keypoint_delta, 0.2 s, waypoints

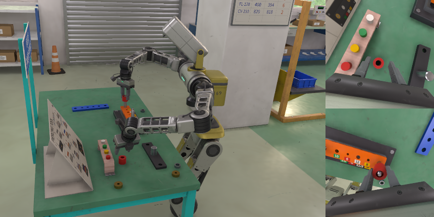R -188 727 1806, 0 100 0, -76 0 66, 35. L -143 791 1286, -24 87 44, 87 0 49, 52. Base. Camera 861, 2 40 92, 100 -6 0

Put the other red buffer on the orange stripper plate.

R500528500474501522526501477 L500501500 B500500500
